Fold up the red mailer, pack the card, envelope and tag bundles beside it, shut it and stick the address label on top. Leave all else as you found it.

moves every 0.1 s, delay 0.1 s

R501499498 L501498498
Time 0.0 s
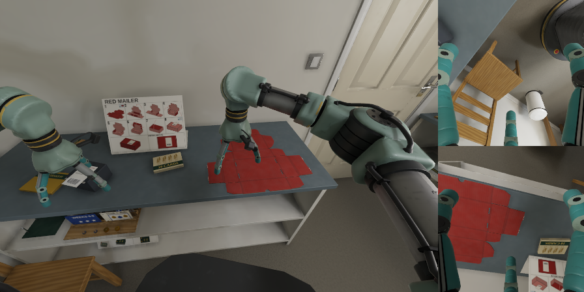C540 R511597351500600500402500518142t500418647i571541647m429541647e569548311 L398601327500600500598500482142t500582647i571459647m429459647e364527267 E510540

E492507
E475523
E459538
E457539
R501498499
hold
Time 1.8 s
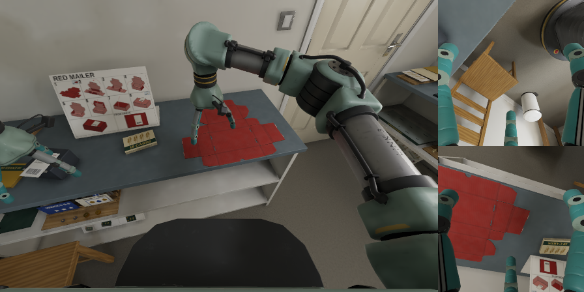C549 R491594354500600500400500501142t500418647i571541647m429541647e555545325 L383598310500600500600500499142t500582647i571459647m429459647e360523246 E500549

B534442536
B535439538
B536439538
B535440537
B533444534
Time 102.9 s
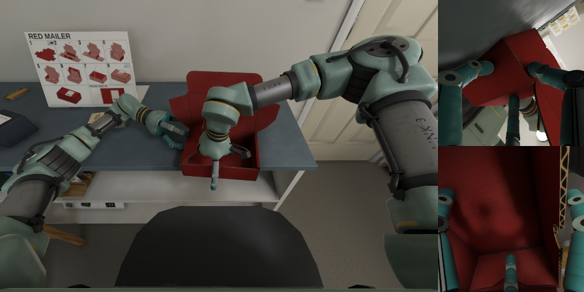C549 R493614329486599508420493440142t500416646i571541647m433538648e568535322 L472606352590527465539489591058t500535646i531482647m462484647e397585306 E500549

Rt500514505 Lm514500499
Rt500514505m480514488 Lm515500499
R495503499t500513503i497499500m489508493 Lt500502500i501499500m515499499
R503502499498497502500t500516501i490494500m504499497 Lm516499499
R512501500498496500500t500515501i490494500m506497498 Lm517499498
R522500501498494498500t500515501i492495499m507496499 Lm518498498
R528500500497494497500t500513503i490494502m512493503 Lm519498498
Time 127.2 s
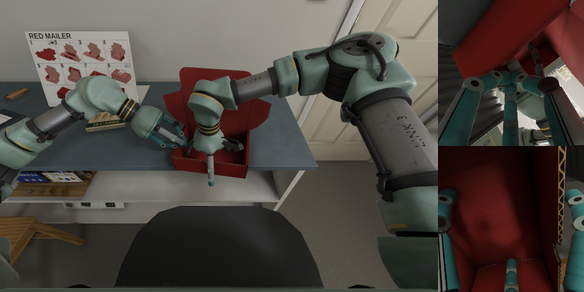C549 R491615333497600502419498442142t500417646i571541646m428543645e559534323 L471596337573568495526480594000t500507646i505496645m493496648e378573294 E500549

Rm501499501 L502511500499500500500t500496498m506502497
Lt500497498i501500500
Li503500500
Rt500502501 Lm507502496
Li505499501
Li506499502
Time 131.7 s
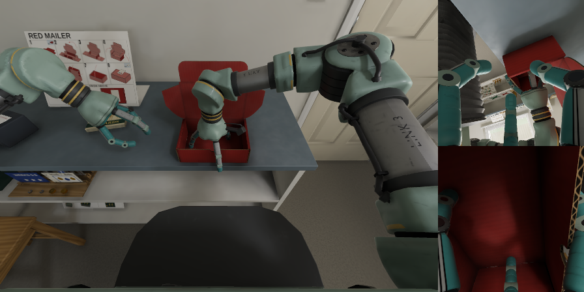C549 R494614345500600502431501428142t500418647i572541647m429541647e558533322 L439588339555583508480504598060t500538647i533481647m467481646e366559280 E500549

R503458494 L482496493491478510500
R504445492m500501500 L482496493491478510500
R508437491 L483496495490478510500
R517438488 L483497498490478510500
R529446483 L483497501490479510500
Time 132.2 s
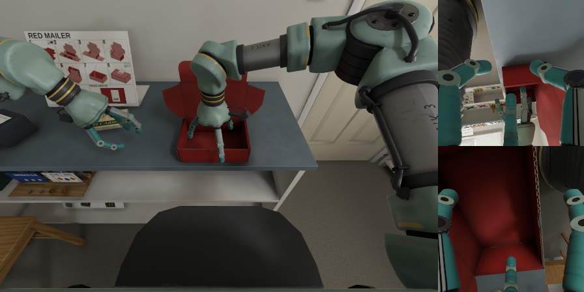C549 R497595343499600502431501427142t500418647i571541647m429541647e562521318 L431587337541590511451512586060t500538647i533481647m467481646e365555279 E500549

R544457478e542469480 L484497504491479510500
R556467474500501500500 L484497506491478510500
R564475472502503500500 L484496508491478510500
R568481471503504500500 L484496510491478510500
R570485471505506501500 L484496511491478510500
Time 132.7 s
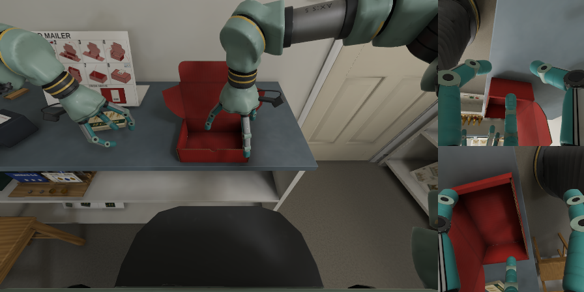C549 R516582333499600504430502429142t500418647i571541647m429541647e583511309 L424587340526596509427513567060t500538647i533481647m467481646e367552282 E500549

R572488472506508501500 L484496512491478510500
R572491472507509501500 L484497512491478510500
R573492472507510501500 L483497512491478510500
R572492472508510501500 L483497513491478510500
R572492472508510501500e563511440 L485497511492481508500
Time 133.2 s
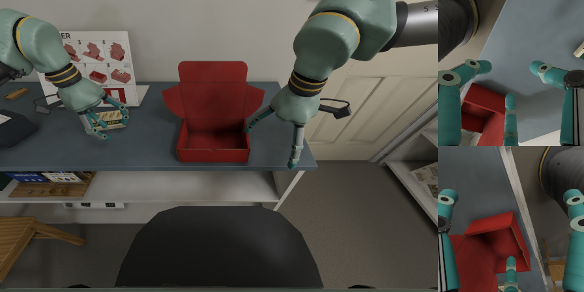C549 R544578323498599513422507438142t500418647i571541647m429541647e610511291 L417586345511599502409509541060t500538647i533481647m467481646e371547288 E500549

R572492472508510501500
R572492472508510500500 L496498502498494503500
R572492472508510500500
R562493476507509500500
R541496484
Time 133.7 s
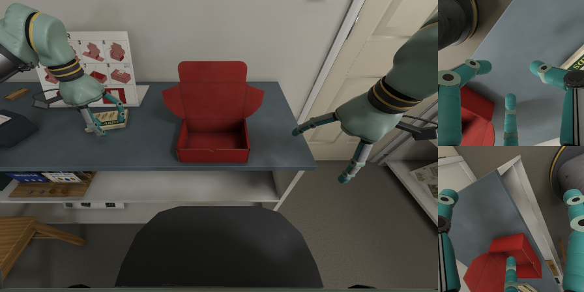C549 R571575313499597525414512450142t500418647i571541647m429541647e633521264 L414586347507600499405507530060t500538647i533481647m467481646e372545290 E500549

hold
R506499497
hold
hold
L500498499
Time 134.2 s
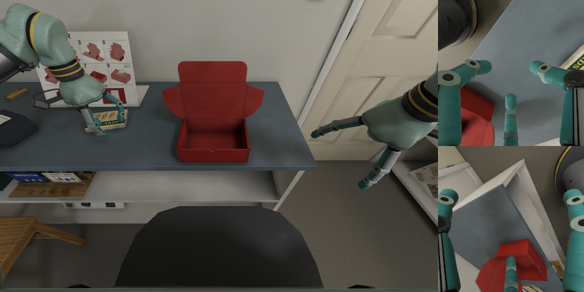C549 R577575311500597526413513452142t500418647i571541647m429541647e636524259 L414586347506600499405506530060t500538647i533481647m467481646e373545290 E500549

hold
hold
B506505500
B516512500
B525519500
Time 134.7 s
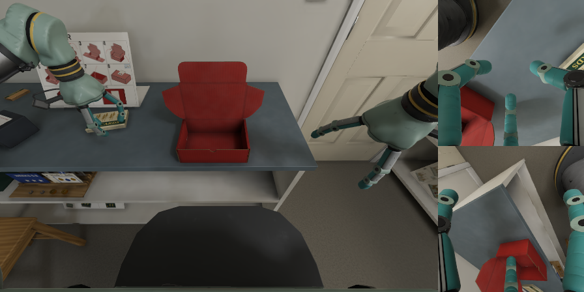C549 R576575312500596527413513452142t500418647i571541647m429541647e634524261 L414585347506600500405506530060t500538647i533481647m467481646e371545292 E500549

B524518500
B514511500
hold
hold
hold
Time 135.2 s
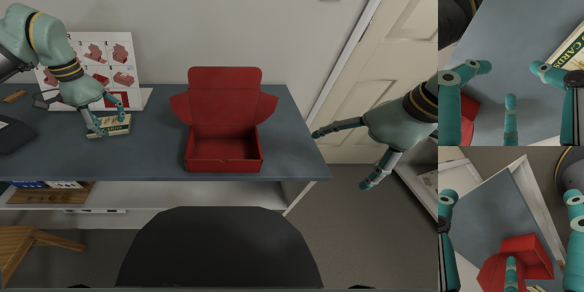C549 R577575310501597526413513452142t500418647i571541647m429541647e637524257 L415586346507600499405507530060t500538647i533481647m467481646e374545289 E500549

hold
hold
hold
hold
hold
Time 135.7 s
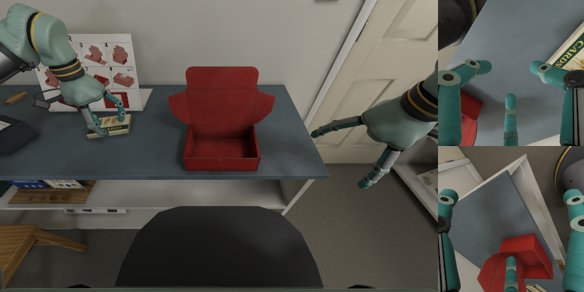C549 R577575311501597526413513452142t500418647i571541647m429541647e636524258 L414586347506600499405506530060t500538647i533481647m467481646e373545290 E500549

hold
hold
hold
hold
hold
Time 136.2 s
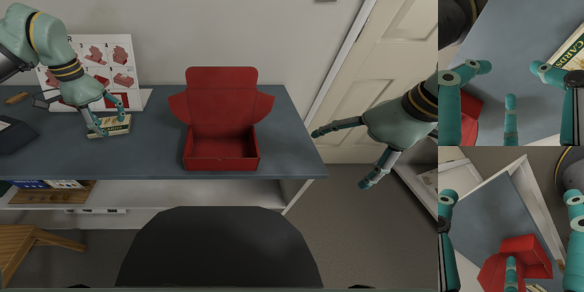C549 R576575311500597526413513452142t500418647i571541647m429541647e636524259 L414586347506600499405506530060t500538647i533481647m467481646e373545290 E500549

Lt500503501i502499501m497499501
Lt500520502i517490502m483490502
Lt500545497i540477497m463479498
Lt500557485i550471487m448470486
Lt500549479i543475481m454474480
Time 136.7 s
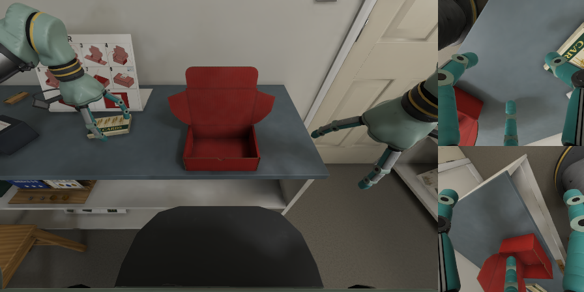C549 R576575311500597526413513452142t500418647i571541647m429541647e636524259 L414586347506600499405506530121t500570647i559466648m442467648e373545291 E500549

Lt500528483i528484482m471484482
Lt500512491i514492489
Lm496497496
Lt500505495
Lt500502497
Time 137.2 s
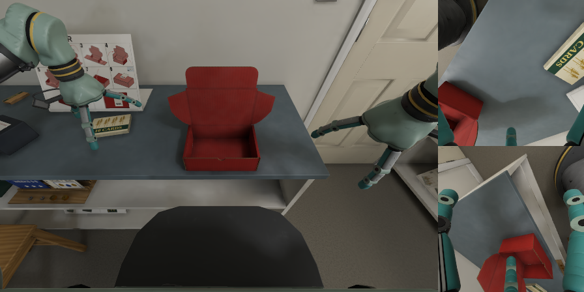C549 R576575311500597526413513452142t500418647i571541647m429541647e636524259 L414586347506600499405506530142t500608628i595445629m405445629e373545290 E500549

L493500505t500501499
L479503519499500501500
L464506532497500502500
L454508542496501503500
L451511544496501503500
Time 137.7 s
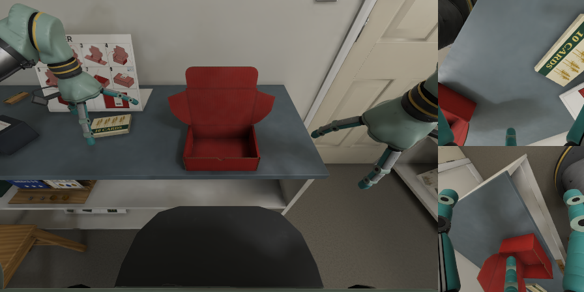C549 R576575311500597526413513452142t500418647i571541647m429541647e636524259 L406587355505600496405506530142t500609627i596445628m405445629e375544294 E500549

L452513542497501503500
L460520534498500503500
L472532523
L485536512500500502500
L493527504
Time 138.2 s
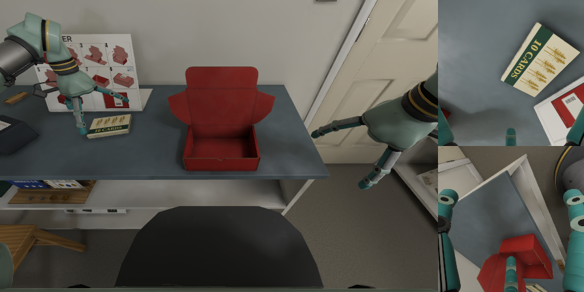C549 R576575311500597526413513452142t500418647i571541647m429541647e636524259 L391597367502600493405505531142t500609627i596445628m405445629e383545301 E500549

L498514501
hold
hold
hold
hold
hold
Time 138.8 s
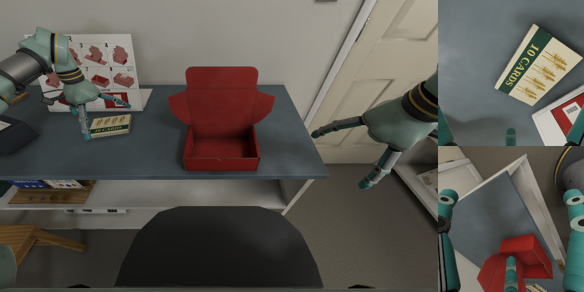C549 R576575311500597526413513452142t500418647i571541647m429541647e636524259 L391601368502600493405504531142t500609627i596445628m405445629e383547302 E500549

hold
L499498499
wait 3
L500511498
L499522498
L499529497
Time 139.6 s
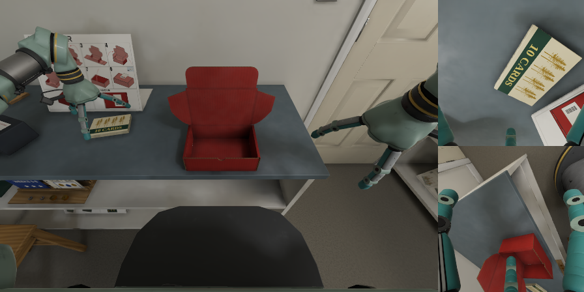C549 R576575311500597526413513452142t500418647i571541647m429541647e636524259 L391602368502600493405504531142t500609627i596445628m405445629e383549302 E500549

L499528498
L500523498
L500520499
L500518499
L500516499
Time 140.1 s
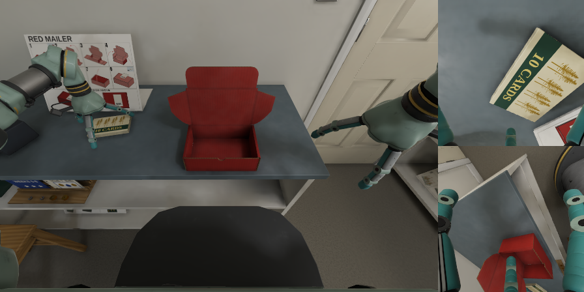C549 R576575311500597526413513452142t500418647i571541647m429541647e636524259 L390612368502600493405504531142t500609627i596445628m405445629e382554301 E500549

L500511498
hold
hold
hold
L501499499
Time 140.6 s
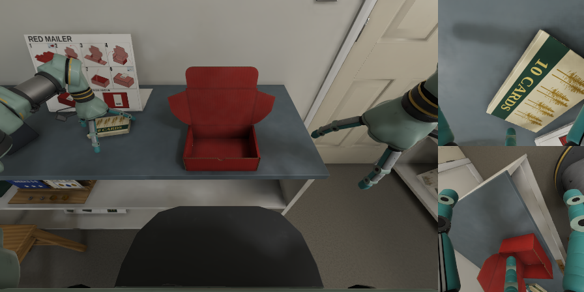C549 R576575311500597526413513452142t500418647i571541647m429541647e636524259 L390616368502600493405504531142t500609627i596445628m405445629e382556301 E500549

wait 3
Lt500492507i492505506m508505506
Lt500488510i488507509m511507509
Lt500489509i489507508m511507508
Lt500487509i490506507m509505507
Lt500488508i490506507m509505506
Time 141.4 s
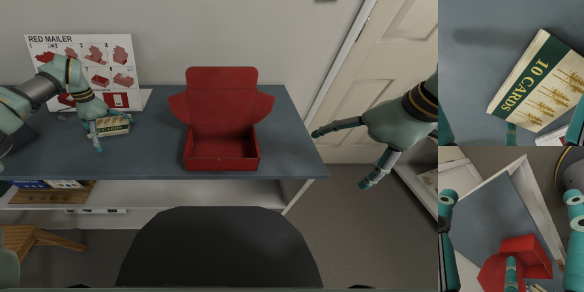C549 R576575311500597526413513452142t500418647i571541647m429541647e636524259 L390616368502600493405504531142t500597637i584451637m416452637e382556301 E500549

Lt500489507i490506507m501500500
Lt500503498i491505506
Li492504504
Li492504503
Lt500496502i500499500m503503502
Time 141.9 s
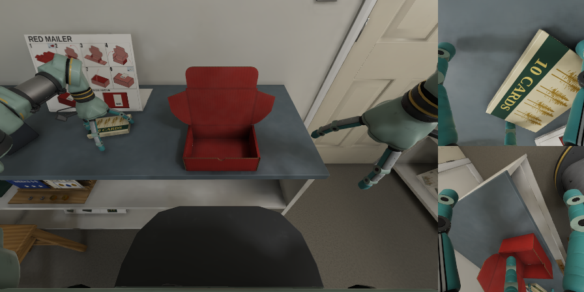C549 R576575311500597526413513452142t500418647i571541647m429541647e636524259 L390616368502600493405504531142t500595639i571459645m417451637e382556301 E500549

Lt500489505i494504503m510507506
Lt500484507i486508505m518511509
Lt500484506i482511505m520512509
Lt500483507i484509504m521515510
Li490506502m519517510
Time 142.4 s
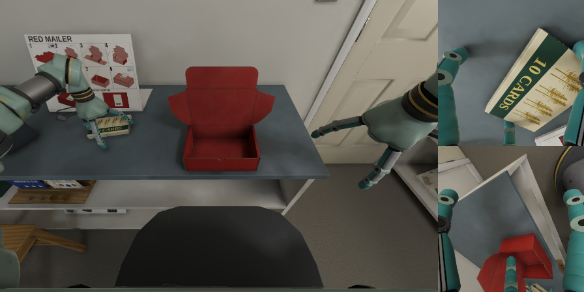C549 R576575311500597526413513452142t500418647i571541647m429541647e636524259 L390616368502600493405504531142t500589642i556468651m422450639e382556301 E500549

Li494503501m517519509
Li496502501m515520509
Li498501501m514521509
hold
Li498500500m513522508
hold
L500498499m513523508
L500491499
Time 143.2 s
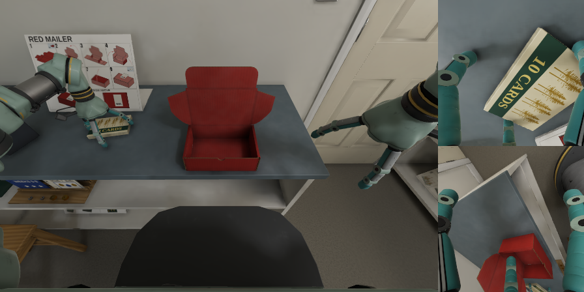C549 R576575311500597526413513452142t500418647i571541647m429541647e636524259 L390615368502600493405504531142t500590642i552470652m423450640e382556301 E500549

L500477499i498499500m512524508
L500457499t500483506i497503501m515522508
L505446493500501500500
L513446484500502500500
L524458472500504500500
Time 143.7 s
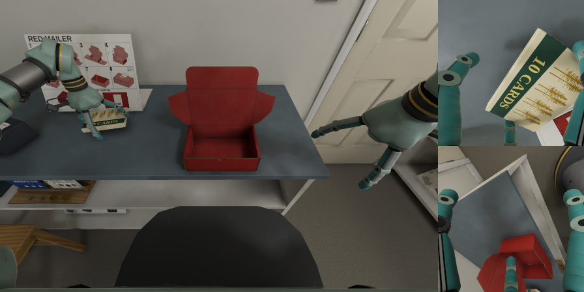C549 R576575311500597526413513452142t500418647i571541647m429541647e636524259 L392602366502600493405504531142t500590642i548472653m420451640e381548300 E500549

L535472461500505500500
L543483452500506500500
L547488446500507500500
L549490444500508500500
L549491444500508500500
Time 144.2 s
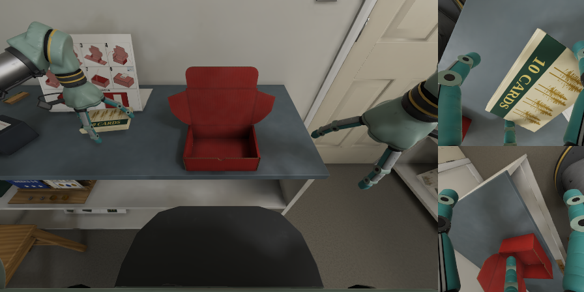C549 R576575311500597526413513452142t500418647i571541647m429541647e636524259 L407594349500600494408503539142t500590642i548472653m420451640e373546291 E500549

L550492445500508499500
L550492445499507499500
L552493449499507499500
L554493455499506499500
L558494464
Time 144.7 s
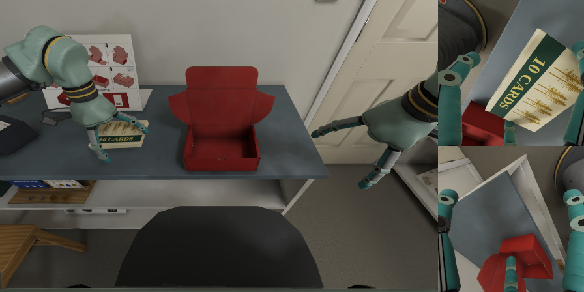C549 R576575311500597526413513452142t500418647i571541647m429541647e636524259 L426592329500600493412503548142t500590642i548472653m420451640e372547290 E500549

L562495473500503499500
L566497481500502500500
L570497489e549510548
L572498494e556509549
L574498497
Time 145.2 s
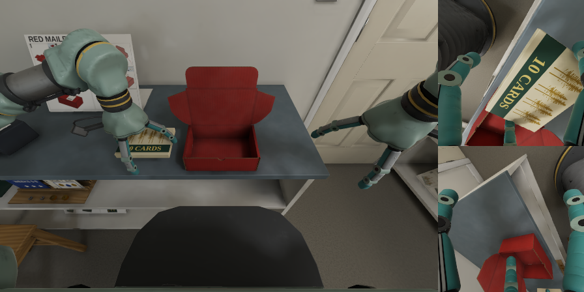C549 R576575311500597526413513452142t500418647i571541647m429541647e636524259 L451591322499600493414503550142t500590642i548472653m420451640e387549305 E500549

L573498499t500484506m517523509
L572499500
L568500504
L564501508
L558502513
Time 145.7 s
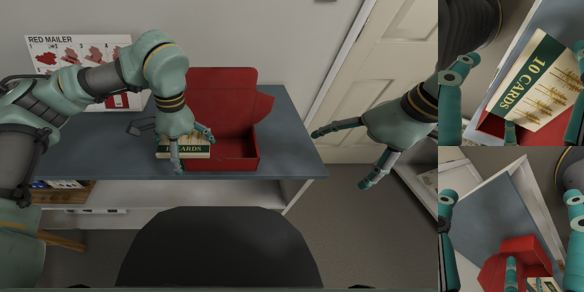C549 R576575311500597526413513452142t500418647i571541647m429541647e635524259 L479591322499600493414503550142t500590642i548472653m420452640e412551320 E500549

L553503518
L548505523
L545505527
L536505523
L523503515
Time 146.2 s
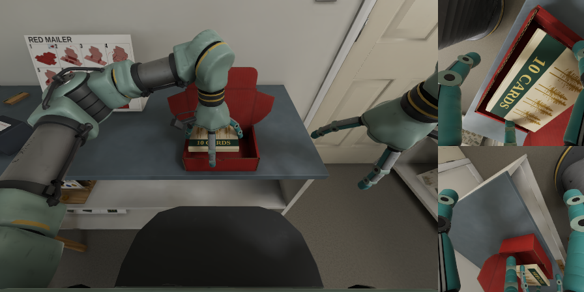C549 R576575311500597526413513452142t500418647i571541647m429541647e635524259 L498593331499600493414503550142t500590642i548472653m420452640e431550325 E500549

hold
hold
hold
L499498499
hold
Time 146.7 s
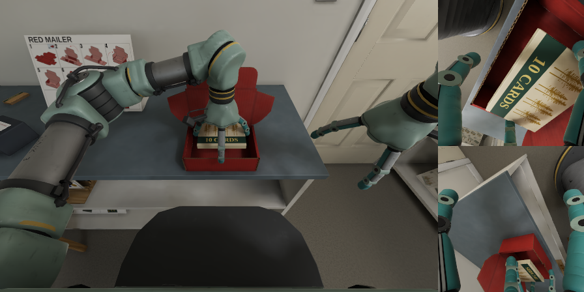C549 R576575311500597526413513452142t500418647i571541647m429541647e635524259 L501594333500600493414503550142t500590642i548472653m420452640e433550325 E500549

hold
L499510499
L499521499
L499531499
L499534499
L499534499
L499533499
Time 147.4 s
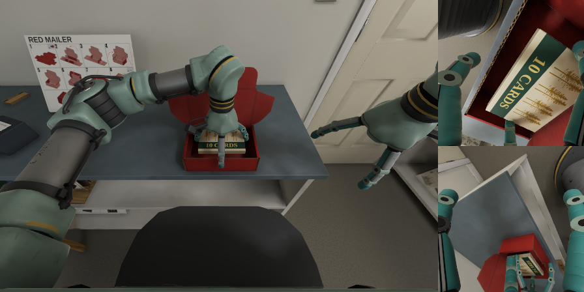C549 R576575311500597526413513452142t500418647i571541647m429541647e635524259 L501603333500600493414503550142t500590642i548472653m420452640e433558325 E500549

L499528498
L499522498e500521498
L499516499
L499512499t501485506m518524509
L499507499
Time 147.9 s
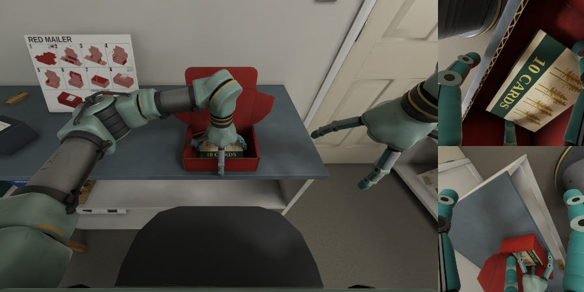C549 R576575311500597526413513452142t500418647i571541647m429541647e635524259 L501613333500600493414503550142t500590642i548472653m420452640e432565324 E500549

hold
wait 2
Lt500492504m510509506
Lt500499500m501500500
Lt500501500i501499501m499499499
Lt500502499i503498501m497499498
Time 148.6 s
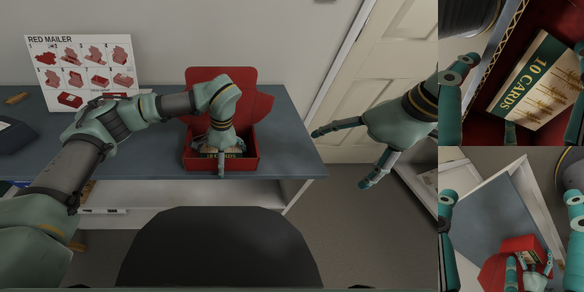C549 R576575311500597526413513452142t500418647i571541647m429541647e635524259 L501615333500600493414503550142t500593641i549472653m419451638e432566324 E500549

Lt500503498i504498500m497499497
Lt500507495i516491495m492497495
Lt500511491i530483486m487494491
Lt500515486i538478479
Lt500510490i530483481
Lt500505495i518489487m498500498
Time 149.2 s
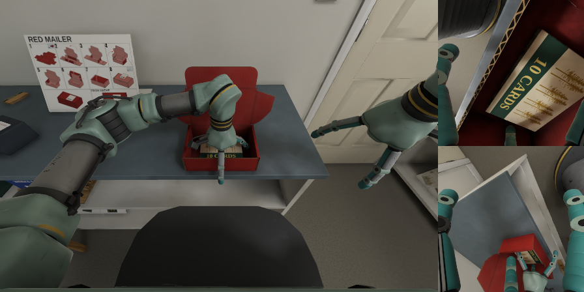C549 R576575311500597526413513452142t500418647i571541647m429541647e635524259 L501615333500600493414503550142t500607629i583452639m406445629e432566324 E500549

Lt500502498i508495493
hold
hold
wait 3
L499496499
L499491499
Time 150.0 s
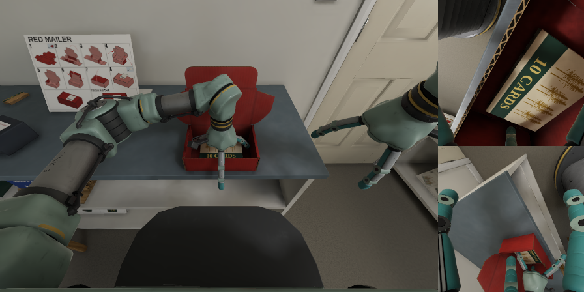C549 R576575311500597526413513452142t500418647i571541647m429541647e635524259 L501615333500600493414503550142t500609627i595445629m406446630e432566324 E500549

L499480499
L499468499
L498455498
L496445497
L488445491
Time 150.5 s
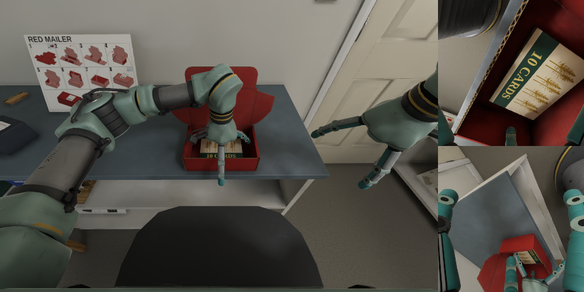C549 R576575311500597526413513452142t500418647i571541647m429541647e635524259 L501605333500600493414503550142t500609627i595445629m406446630e432557325 E500549

L477451483
L464463474
L453474467
L445483466499501500500
L440488468499502500500
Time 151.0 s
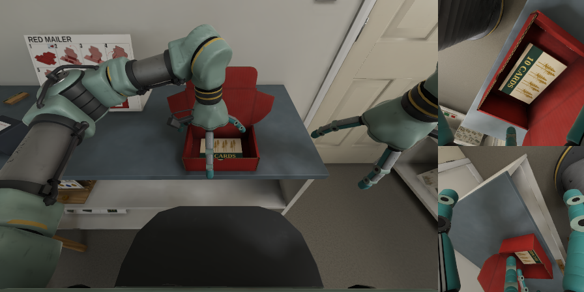C549 R576575311500597526413513452142t500418647i571541647m429541647e635524259 L492590327500600494414503550142t500609627i595445629m406446630e424549323 E500549

L436491475499503500500
L433492482500504500500
L430494489500504500500e435497466
L429494494500505500500e435497461
L428495498499505500500
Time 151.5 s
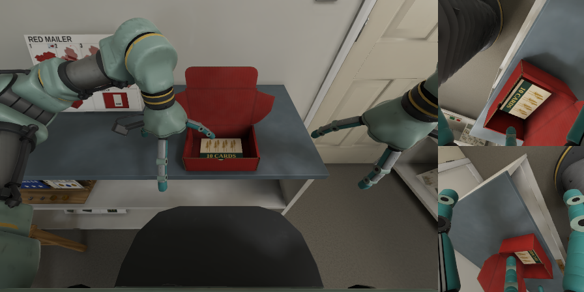C549 R576575311500597526413513452142t500418647i571541647m429541647e635524259 L468586318500600494416504554142t500609627i595445629m406446630e401547315 E500549

L427495500499505501500
L427495500499505501500
L427495500500506501500
L427495500500506500500
L427496500500506500500
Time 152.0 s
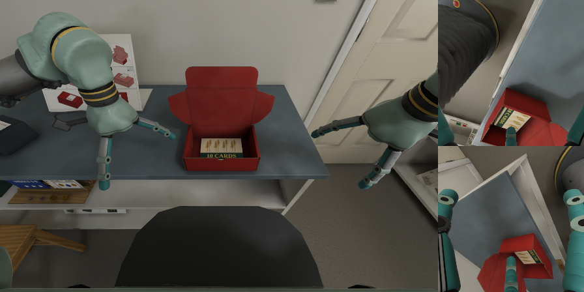C549 R576575311500597526413513452142t500418647i571541647m429541647e636524259 L437584318500600493420504560142t500609627i595445629m406446630e374544292 E500549

L439496500
L460497499500503501500
hold
hold
hold
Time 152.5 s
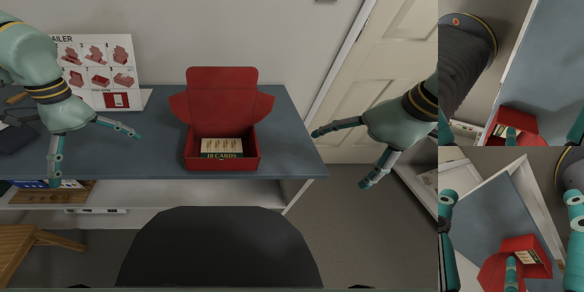C549 R577575311500597526413513452142t500418647i571541647m429541647e636524259 L419584319500600493423504564142t500609627i595445629m406446630e366543281 E500549

hold
hold
B500502500
B500509500
B500518500
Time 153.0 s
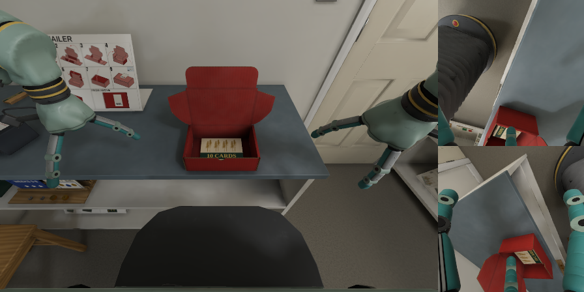C549 R576575311500597526413513452142t500418647i571541647m429541647e636524259 L418584319499600493423504564142t500609627i595445629m406446630e366543281 E500549

B500529500
L495501499 B500538500
B500548500
B500555500
B500562500
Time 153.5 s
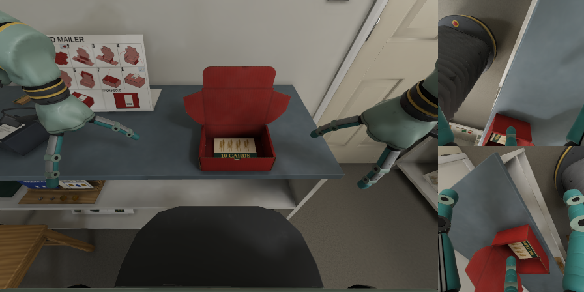C549 R576575311500597526413513452142t500418647i571541647m429541647e632524259 L418584319499600493423504564142t500609627i595445629m406446630e362543280 E500549

B500567500
B500571500
B500574500
B500575500
B500575500
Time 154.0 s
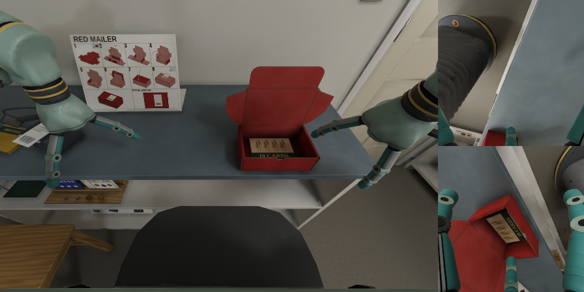C549 R576575311500597526413513452142t500418647i571541647m429541647e632524259 L418584319499600493423504564142t500609627i595445629m406446630e362543281 E500549

B500572500
B500569500
B500565500
B500559500
B500551500
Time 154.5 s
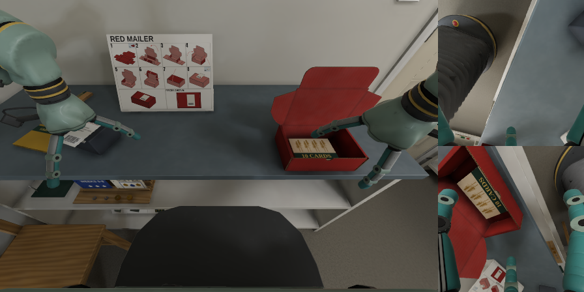C549 R577575311501597526413513452142t500418647i571541647m429541647e633524259 L419584319499600493423504564142t500609627i595445629m406446630e364543281 E500549

B500543500
B500534500
B500524500
B500514500
hold
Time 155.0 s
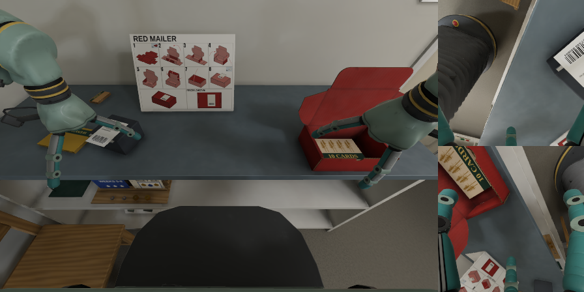C549 R577575311501597526413513452142t500418647i571541647m429541647e637525259 L419584319499600493423504564142t500609627i595445629m406446630e367543281 E500549

hold
hold
hold
hold
L481500509500501500500
